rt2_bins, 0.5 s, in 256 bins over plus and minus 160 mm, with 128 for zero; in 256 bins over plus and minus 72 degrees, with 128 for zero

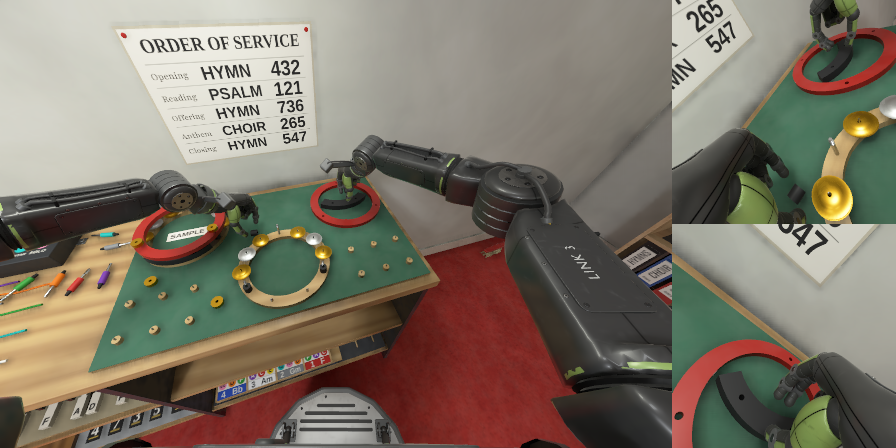R 682 -30 60, 1 1 -100, 95 30 1, 28, tips 15 26 124, 23 68 125, 6 68 125, -10 40 66, -21 39 60. L 543 244 55, -3 -14 -99, -95 32 -2, 24, tips 15 -18 125, 15 -70 125, 6 -44 74, -10 -40 66, -21 -39 59. Base. Head 0 46. Camera 104 2 515, 70 0 -72, 0 -100 0

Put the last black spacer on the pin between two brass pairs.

0 128 128 128 128 128 128 183 128 128 128 128 128 128 128 128 128 128 128 128 128 128 128 128 129 127 116 132 141 216 128 125 128 128 130 128 128 128 129 128 128 129 128 128 129 128 128 128 128 128
